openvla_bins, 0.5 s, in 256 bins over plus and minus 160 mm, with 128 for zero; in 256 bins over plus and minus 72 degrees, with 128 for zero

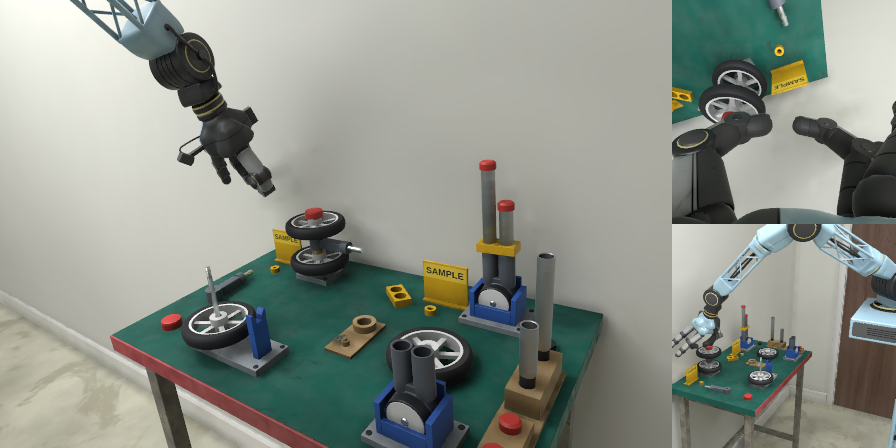R -152 -71 958, 40 75 53, -51 -30 81, 22, tips 0 -25 158, 30 124 157, 0 20 159, -30 123 158. Camera 420, -11 -94 -33

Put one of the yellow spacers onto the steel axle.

137 209 156 128 128 128 36 128 128 128 128 128 128 128 128 128 128 128 128
